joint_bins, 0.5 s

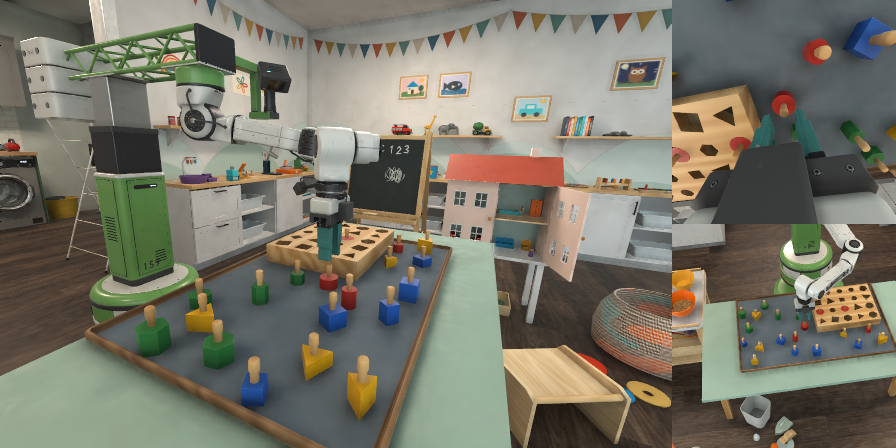R joints -22 80 87 72 -80 -90 -50, 874 -170 831, 0 0 -100, 0 -100 0, 32. Torso joints 321. Base. Camera 1152 -730 1050, -41 88 -24, 90 43 3

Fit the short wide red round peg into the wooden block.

129 122 136 123 131 138 130 48 128 128 128 128
